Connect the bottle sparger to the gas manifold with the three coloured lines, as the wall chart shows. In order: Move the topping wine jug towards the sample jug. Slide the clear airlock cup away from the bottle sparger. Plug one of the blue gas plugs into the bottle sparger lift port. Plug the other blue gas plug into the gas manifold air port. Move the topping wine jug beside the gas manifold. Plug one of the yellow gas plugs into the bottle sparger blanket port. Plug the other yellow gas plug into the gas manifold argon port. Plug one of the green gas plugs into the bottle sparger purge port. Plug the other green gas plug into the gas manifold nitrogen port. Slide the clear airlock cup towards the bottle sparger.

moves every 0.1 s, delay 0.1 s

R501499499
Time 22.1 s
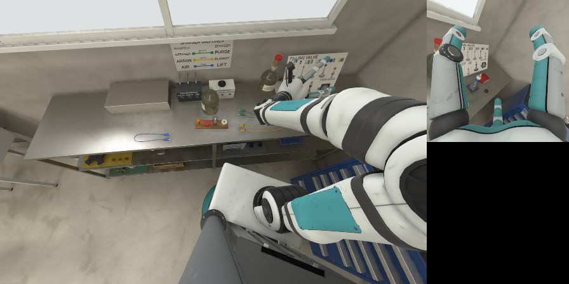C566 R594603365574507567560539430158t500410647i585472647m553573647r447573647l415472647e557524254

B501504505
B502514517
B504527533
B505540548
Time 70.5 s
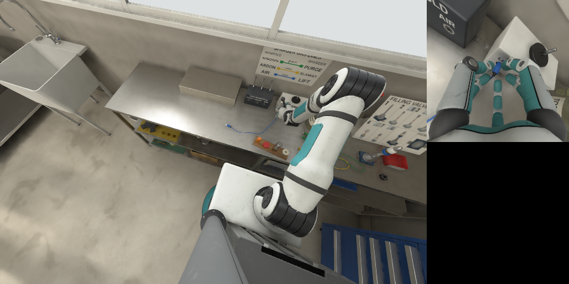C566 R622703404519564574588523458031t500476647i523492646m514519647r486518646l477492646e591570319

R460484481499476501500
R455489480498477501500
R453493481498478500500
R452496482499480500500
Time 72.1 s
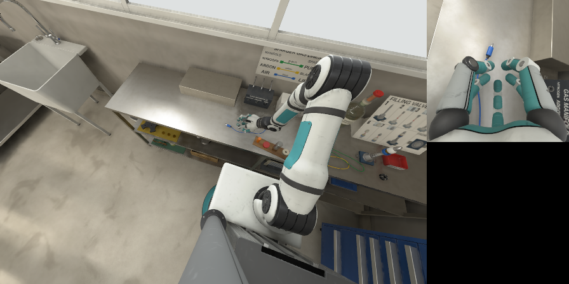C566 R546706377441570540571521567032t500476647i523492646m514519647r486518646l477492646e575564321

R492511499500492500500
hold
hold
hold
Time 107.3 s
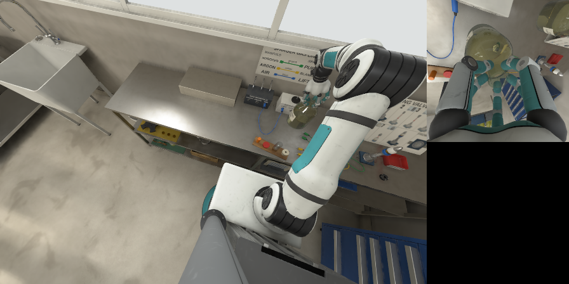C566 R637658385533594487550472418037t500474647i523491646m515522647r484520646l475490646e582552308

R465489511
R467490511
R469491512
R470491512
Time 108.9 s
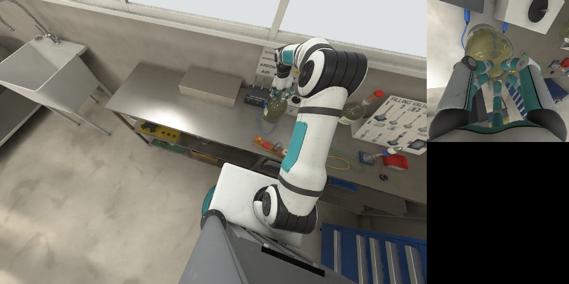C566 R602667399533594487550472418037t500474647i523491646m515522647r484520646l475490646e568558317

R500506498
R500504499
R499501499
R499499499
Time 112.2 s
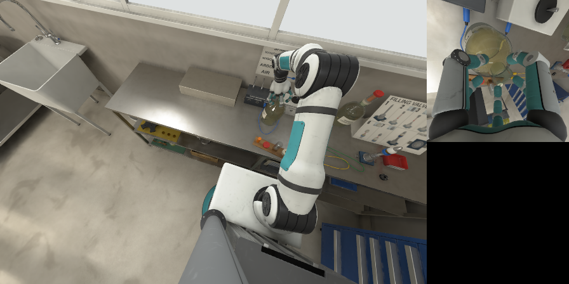C566 R602671399533593487550471418064t500460647i538487647m524533646r476533646l462488646e568562320

R504458494501499495500t500508500i491503500m495493500r505493500l508503500
R504469493499496487500t500510500i489504499m494492500r506492500l510503500
R504485493497493480500t500511500m493491500r507491500l511504500
R504494493496490476500t500505500m497496500r503496500l505502500
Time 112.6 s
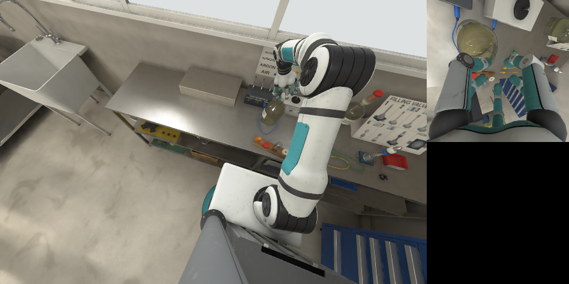C566 R604657398546588489549465420047t500470647i528491647m519526647r481526647l470490647e566554315

R505496492497489475500t500505500i496501500m497496500r503496500l505502500
R506497490498488475500t500504499i496501499m497496498r503496498l505502498
R507497489498487476500t500514493i481506490m488483490r512483490l520506490
R508498488498485477500t500501500i499500500m499498500r501498500l501500500
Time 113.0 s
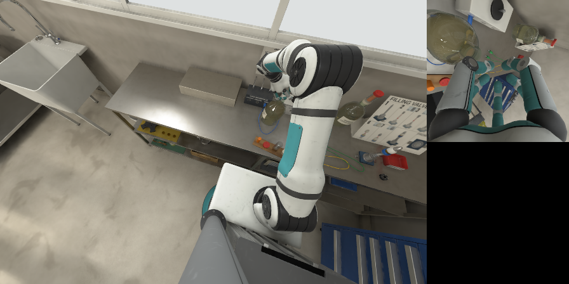C566 R607655395575566496545445429032t500477646i523493646m514520646r486520646l477493646e559553314

R509499487498484478500t500505498i493502497m496494497r504494497l507502497
R511501486499482480500t500493504i508497505m505507505r495507505l492497505
R513501485499481481500i506498503l494498503
R514502483500481484500
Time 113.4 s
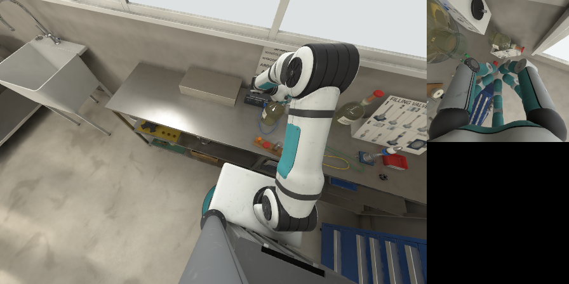C566 R612654390590540516541431441024t500479645i518494644m511516644r488516644l482494645e557552314

R514503483500481487500
R515503482501481490500
R516504482502481493500
R517505481503482497500
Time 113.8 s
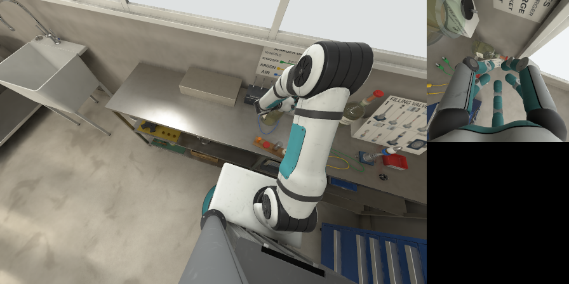C566 R618655384588523542543424452032t500476647i523492646m514519647r486519647l477492646e560550312

R517506481503483500500
R517506481504484502500
R518507481505485504500
R518508480505486507500
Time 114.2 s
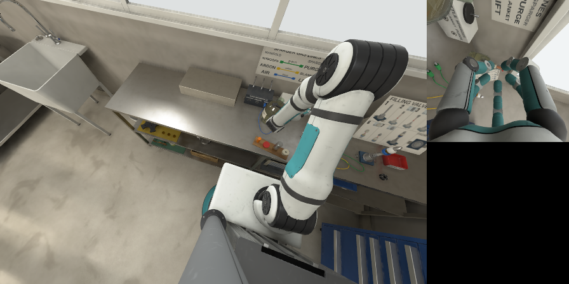C566 R624658377575521563555426460032t500476647i523492646m514519647r486519647l477492646e569548309

R518509480505487509500
R518510480506488510500
R516510481506489510500
R510506488504493507500
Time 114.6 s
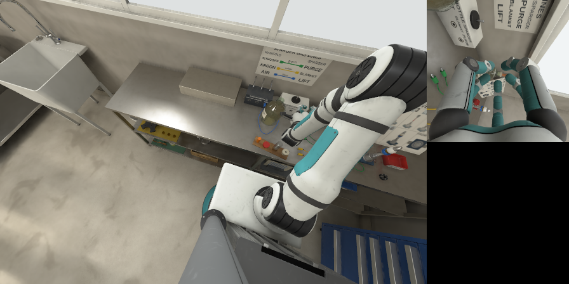C566 R631663370559525577571438466032t500476647i523492646m514519647r486519647l477492646e583548304

hold
hold
hold
R500499499
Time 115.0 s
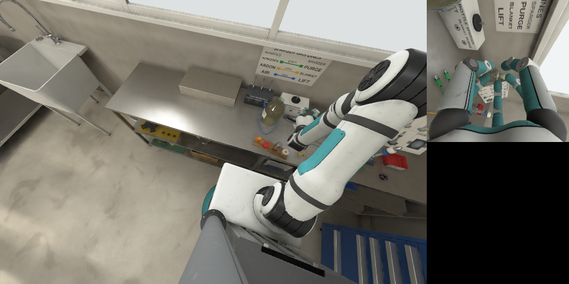C566 R633664368554525580575442468032t500476647i523492646m514519647r486519647l477492646e589548301

hold
R505502495502498503500
R511507487504494508500
R517511481506491512500
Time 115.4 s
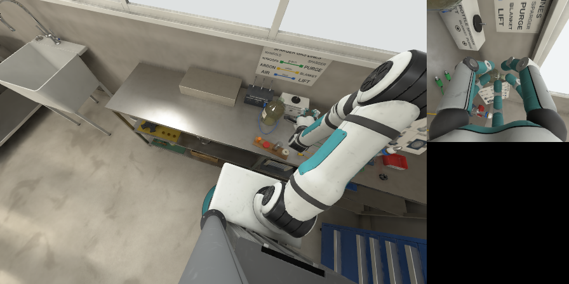C566 R634665367552526582577445468032t500476647i523492646m514519647r486519647l477492646e590548301

R519512479507490514500
R518513480507490514500
R517514481506489514500
R517515482506488514500
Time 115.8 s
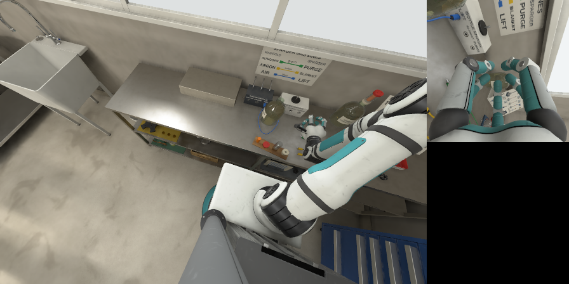C566 R641671360534526590590464476032t500476647i523492646m514519647r486519647l477492646e605553294

R517515482505487513500
R516515482504485512500
R515516482503483510500
R514516483502482508500
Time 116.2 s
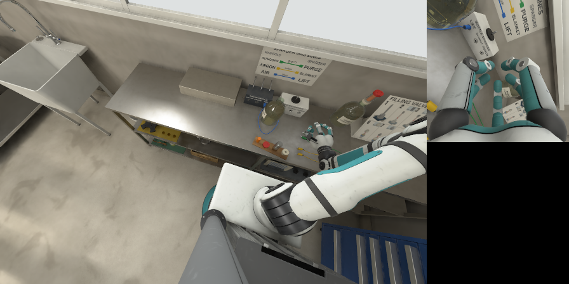C566 R648677353511524596598484493032t500476647i523492646m514519647r486519647l477492646e620561284

R513516484500481507500
R513516485497479505500
R512517486494477502500
R511516488491476500500
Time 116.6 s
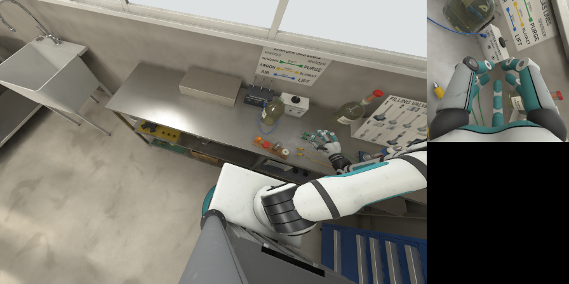C566 R653685347480526595597493522032t500476647i523492646m514519647r486519647l477492646e631572276

R510516490489475498500
R508515491487476497500
R506514492486477495500
R506512493484478494500
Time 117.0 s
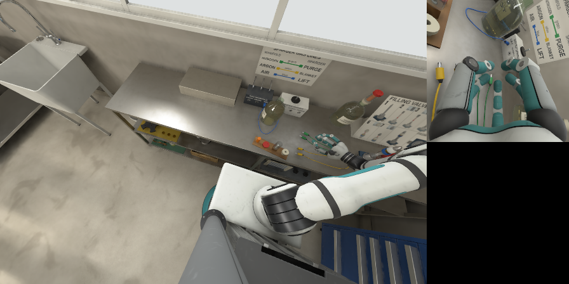C566 R657692342450541576583497556032t500476647i523492646m514519647r486519647l477492646e635580276

R505512494483479494500
R503512496482481493500
R502512497482482492500
R502512497482482492500
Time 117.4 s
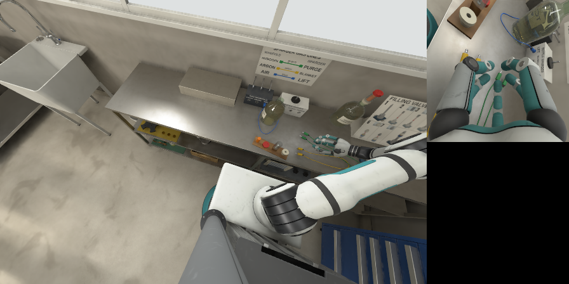C566 R659699339437562546563506577032t500476647i523492646m514519647r486519647l477492646e635585281

R501515497482483492500
R500518498486488494500
R499523498493495498500
R498520497498499500500
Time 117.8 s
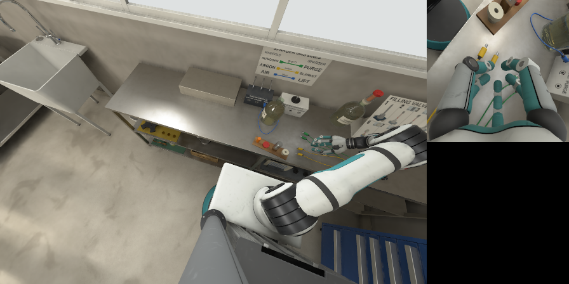C566 R660706337437575518547519586032t500476647i523492646m514519647r486519647l477492646e633590289

R498510498
hold
hold
hold
hold
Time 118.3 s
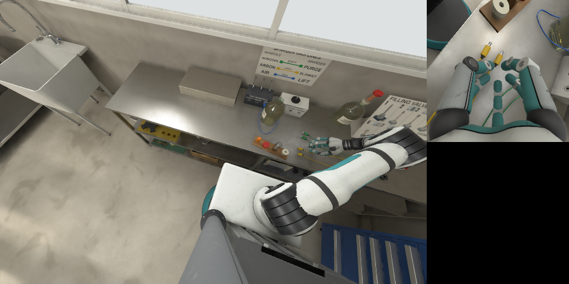C566 R660711337436575517547520586032t500476647i523492646m514519647r486519647l477492646e633595290

hold
R498499500
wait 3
R495502501500499500500
R491505502500498501500
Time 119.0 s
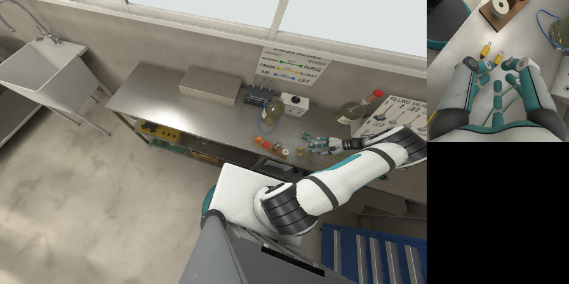C566 R659711337437575517547520586032t500476647i523492646m514519647r486519647l477492646e633594291

R487510503500497501500
R485514504500497501500
R485515503
R487512502501499500500
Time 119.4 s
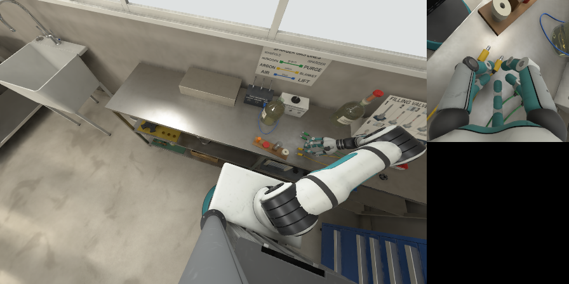C566 R654716339435574514543521588032t500476647i523492646m514519647r486519647l477492646e633597293

R491508501501499500500
R495505501t500502500i499501500m499499500r501499500l501501500
R497503501t500506500i496502500m497496500r503496500l504502500
R498501500i493503500
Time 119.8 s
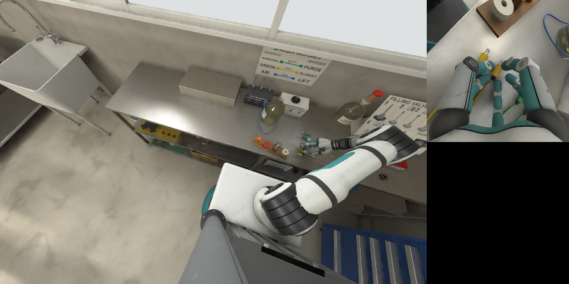C566 R651720339434574514542520588031t500477647i522493646m514519647r486519647l478493646e632599294

R499501499t500506500i496501500m497496500r503496500l504501500
Rt500505500i495501500m497496500r503496500l505501500
R499500499i496501500m497496500r503496500l504501500
R498500499t500501499i499500499m499499499r501499499l500500499
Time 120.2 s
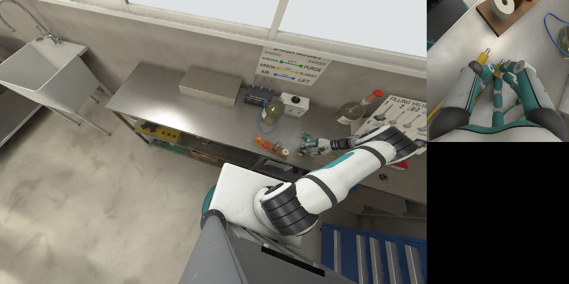C566 R651720339434574514542520588018t500484647i517495647m510514647r490515647l483494647e632600294

Rt500505498i495502497m496495497r504494497l506502497
R499500500t500501500i499501500m499499500r501497499l503502500
Ri499500501
R499498500t500498501m501501501l502503501
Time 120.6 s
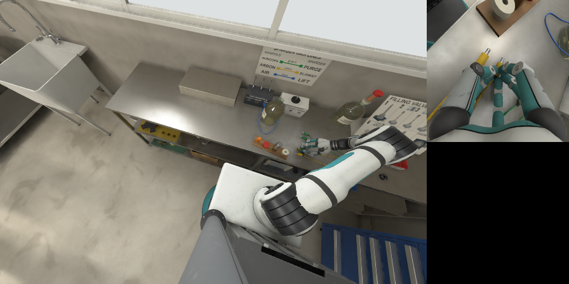C566 R651721339434574514542520588012t500487646i514496645m508511646r492513646l485494646e632600294

R499493499r499497500
R499488499
R499481499l502503499
R499476499l503504498
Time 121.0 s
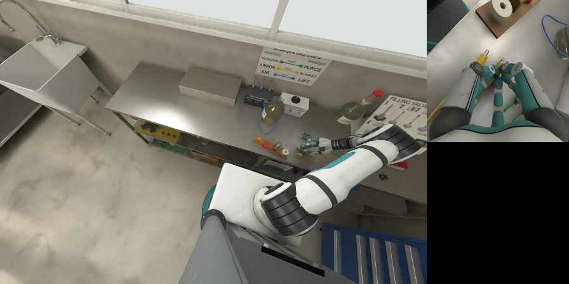C566 R651718339434574514542520588014t500486647i514495646m508512646r492513647l485494648e632598294

R499478499r499496499
R499483500
R499491500l503504498
Rr498496499
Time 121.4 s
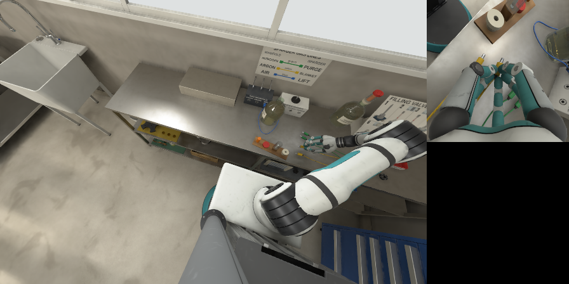C566 R651710339435574514542520588013t500486647i514495646m508512646r492513647l486495648e631591293

Rl503504497
Rr498495498
Rl503505497
hold
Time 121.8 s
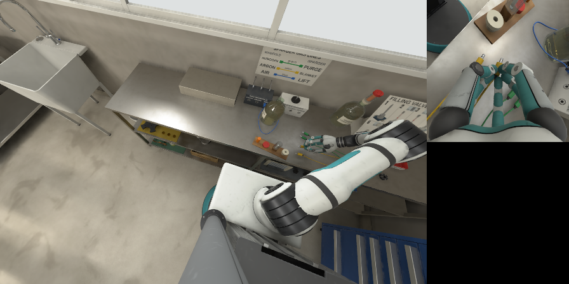C566 R651710339434574514542520588013t500486647i514495646m508512646r492513647l486495647e630591293

hold
R499491501499506500500l504505497
R498484502499512501500r498495498
R497482504499516501500r498494498
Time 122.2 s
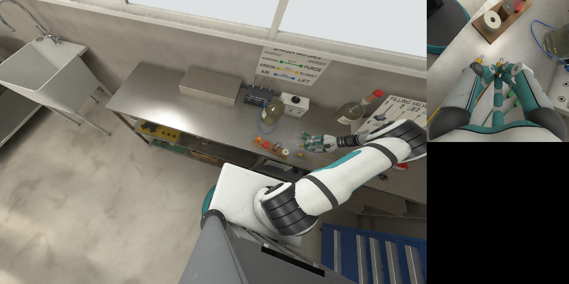C566 R651708340435574517547521586013t500486647i514495646m508512646r492513647l486495647e630589293

R495485507499517502500
R494487510499518502500r497494499l504506498
R494490512499519502500
R493491514499519502500
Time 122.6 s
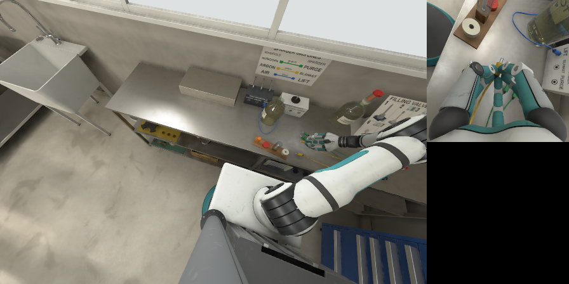C566 R649702344440573532567524570013t500486647i514495646m508512646r492513647l485495647e629581290

R492492516500519502500l505506497
R491494518500519502500r498493498
R491496520500519502500
R491497521500518502500
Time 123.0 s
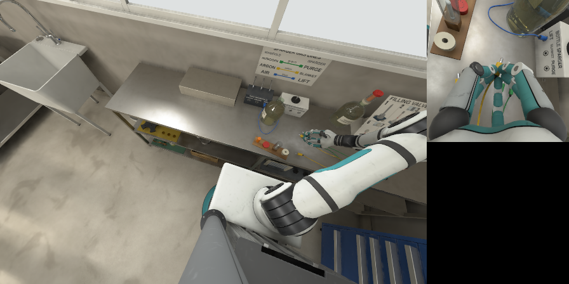C566 R646699352449572547583527549014t500486647i514495646m508512646r492513647l485495647e626574290

R491498522500518502500
R491500523500519502500l506506496
R491501524500519502500r498493497
R491502525501519502500r498492497l506507496
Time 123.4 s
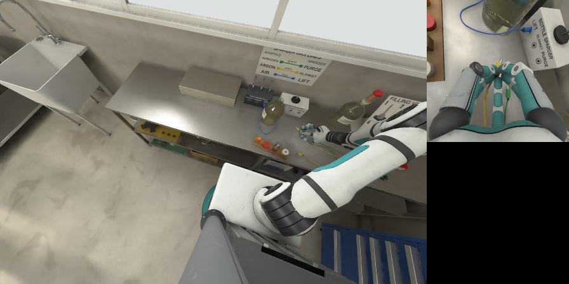C566 R643699362461570559592530524013t500486647i514495646m508512646r492513647l486495647e622570292

R491502526501519502500
R492503526501518502500
R493504526501518502500
R493506526501519502500r497492497l506507496
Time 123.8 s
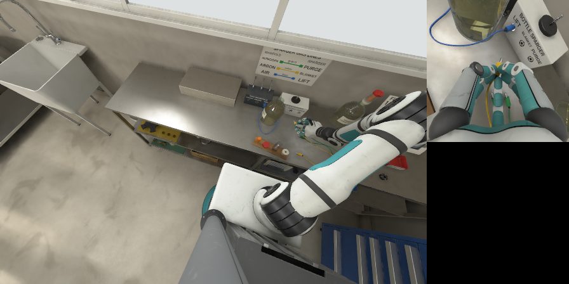C566 R640701374477569568594533499013t500486647i514495646m508512646r492512647l486495647e617569298

R493507525501519502500
R494508525501519501500
R496508524501519501500
R497508523502519502500
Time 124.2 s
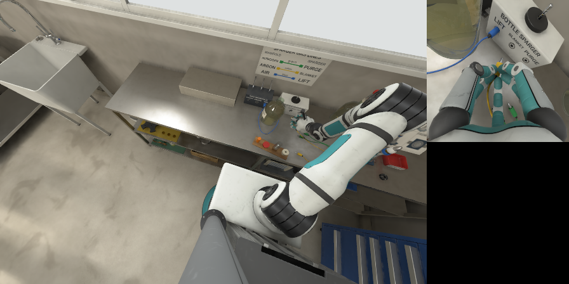C566 R638704385495568573589536473013t500486647i514495646m508512646r492512646l486495647e611570305

R498509522502519502500
R500510521501516501500
R500509518501512501500r497491497
R501505511501507500500l507508495
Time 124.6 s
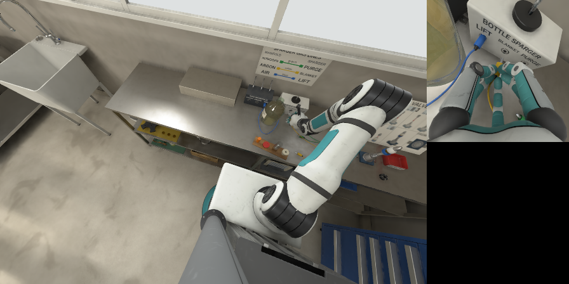C566 R638709394511567573579539453013t500486647i514495646m508512646r492512646l486495647e606574312

Rr497491498
hold
hold
hold
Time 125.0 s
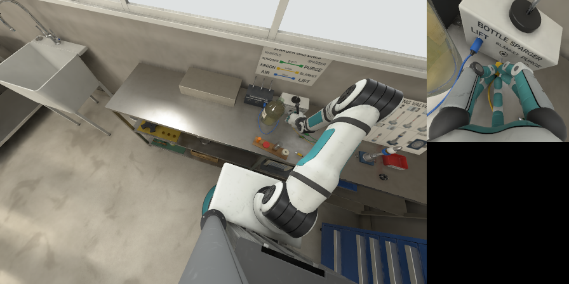C566 R638710396514567573577539450013t500486647i514495646m508512646r492512647l486495647e604576315

hold
Rr496491497
R501499499
hold
hold
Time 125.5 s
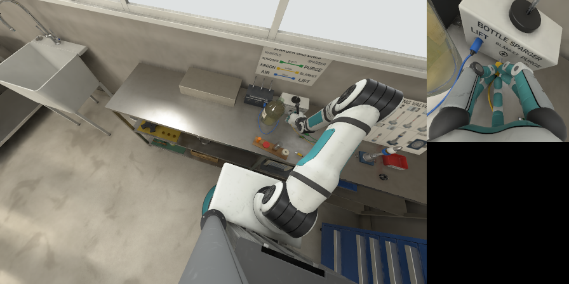C566 R638710396514567573577539450013t500486647i514495646m508512646r492512647l486495647e604576315

hold
R499499502503502499500r496490497
R498500505505504498500l507509495
R499500505504503499500
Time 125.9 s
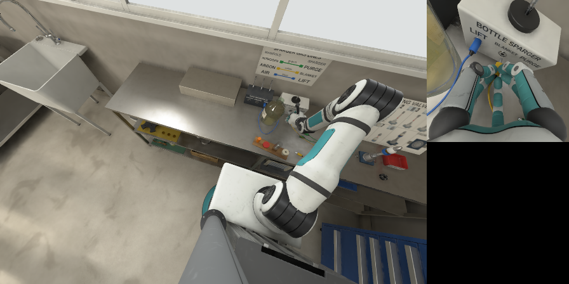C566 R638710397515565574577539450013t500486647i514495646m508512646r492512647l486495647e604576315

R500499503
R501499502
R501499502r496490496
R501499502
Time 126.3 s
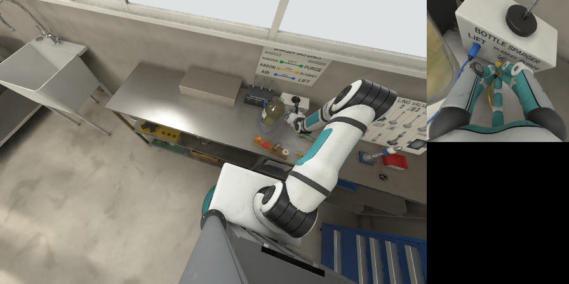C566 R638710399518563576576540449013t500486647i514495646m508512646r492512647l486495647e604578316

R501499502
hold
hold
hold
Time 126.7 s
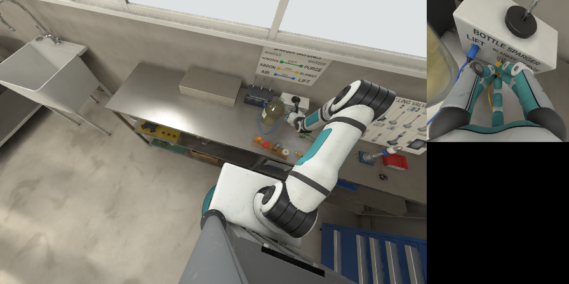C566 R639710400517563576576540449013t500486647i514495646m508512646r491512646l486495647e604578316

R501498503
R502497505
R503496507
R503495508r497489496
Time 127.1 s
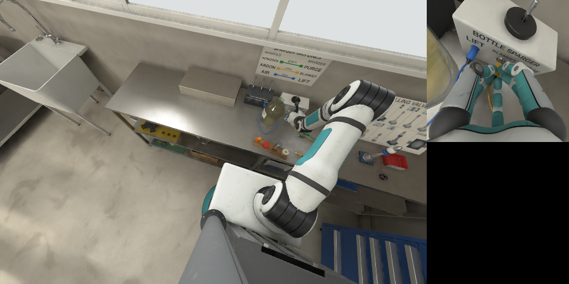C566 R639710401517563576576540449014t500486647i514495646m508512646r490513647l485496647e604578317

R504495509l509509494
R504495509r498488496
R505495511r499488496l511508494
R505494512r500487495
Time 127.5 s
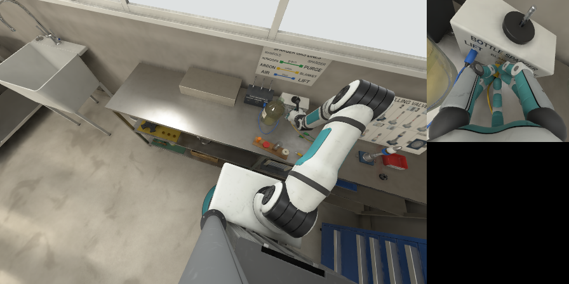C566 R640709403517564575576540449015t500486647i514495646m508512646r488514648l482497648e603578317

R505494512r502486495l515506493
R505494512r504485494l516506492
Rl517506491
R503496509r506484492l519506490
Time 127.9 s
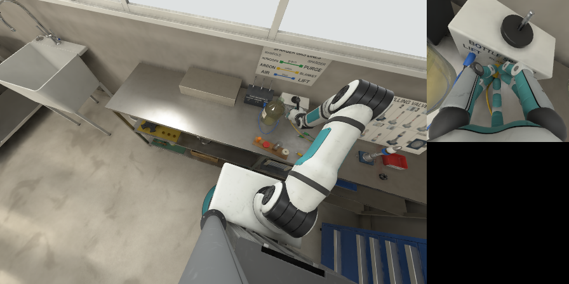C566 R640708404517564575576540449017t500486647i514495646m508512646r487514649l480497649e603578318

Rr507484492l520505490
R504497509r507484491l520505489
Rr508483491l521504489
Rr508483491l521504489
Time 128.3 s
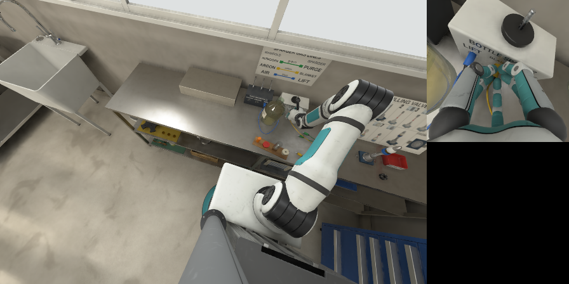C566 R640709404517565574576540449016t500486647i514495646m508512646r488514648l482497648e603579318

R505495510r508483490l521504488
Rr508483490l522504488
Rr508483490
Rl522505488
R505495509r508482489l523504487
R502498505
R500500500r508482489l523505487
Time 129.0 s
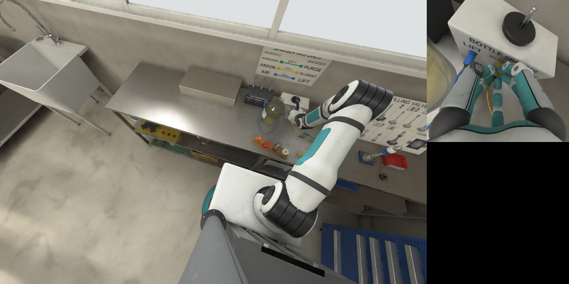C566 R640710404517565574576540449014t500486647i514495646m508512646r491513647l484495647e603579318

R499499498r507483490l522505487
R499497498t500498500i502500500m501501500r503485491l518506488
Rt500495500i505499500m502504500r499490493l512505490
R501495501t500492500i508498500m504507500r495494494l506505491
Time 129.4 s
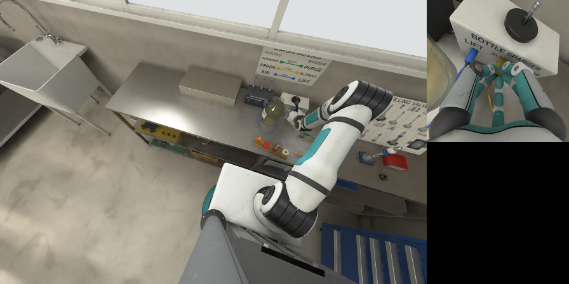C566 R639711402517563575576540449012t500484647i514495646m510512647r496510645l490493646e603579317

R501494501t500492500i508497500m504507500r492496495l503504492
R502494501r492497496l500504493
R501495499t500498500r494497497l496503499
R499496497r496499498l488497507
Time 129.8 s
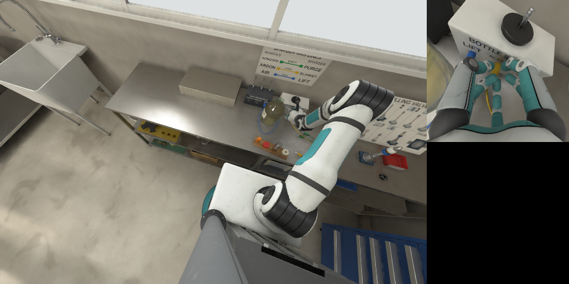C566 R640709403518563576576540449027t500476647i522493646m514519646r488512643l492497637e603579317

R498495496r497500500l487496508
R499495495r496501501l490496506
Rr500506504
Rr501507504
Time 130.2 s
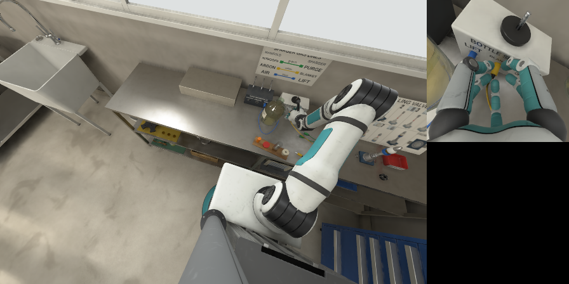C566 R640707402518563576576540449030t500476647i523492646m514519647r484512642l479493645e603577316

R499499499r502506504
hold
hold
R500499499
R501493494500497499500
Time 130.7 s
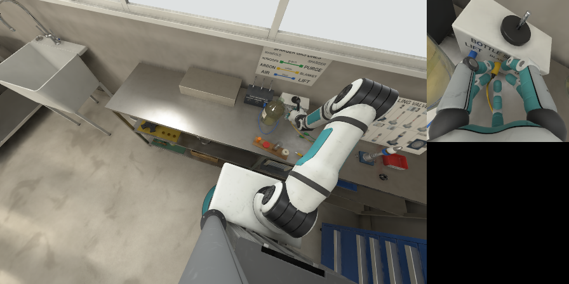C566 R640707401517563576576540449032t500476647i523492646m514519647r485519647l478493646e603577316

R502483486499491499500
R504476475499484498500
R508478464498480498500
R510482456498478498500
